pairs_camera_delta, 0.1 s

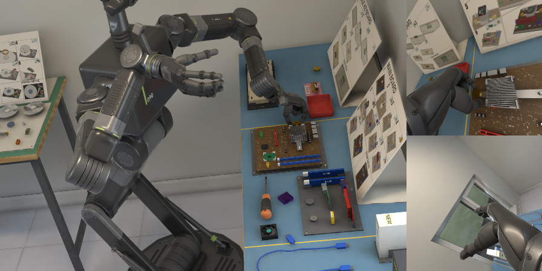R 29 -168 1550, 98 -17 -5, 7 63 -78, 96, tips 15 -12 123, 21 106 124, 4 106 125, -13 107 122, -28 104 102. L 336 -49 2337, 17 80 57, -90 36 -25, 17, tips 15 -24 124, 16 -70 125, 7 -44 74, -10 -40 66, -21 -40 59. Base. Camera 1435, -16 -79 -59

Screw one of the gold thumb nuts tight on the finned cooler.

R: position x=+0 y=+1 z=+0 rotation rx=+0.0 ry=-0.1 rz=+0.0 | L: position x=+0 y=+1 z=+0 rotation rx=-3.2 ry=-19.8 rz=-13.6 grip=-1 thumb thumb_x=+0 thumb_y=-2 thumb_z=+0 index index_x=+0 index_y=+2 index_z=+0 middle middle_x=+0 middle_y=+0 middle_z=+0 ring ring_x=+0 ring_y=+0 ring_z=+0 little little_x=-1 little_y=+0 little_z=-1 | base forward=+0 left=+0 turn_left=+0.0
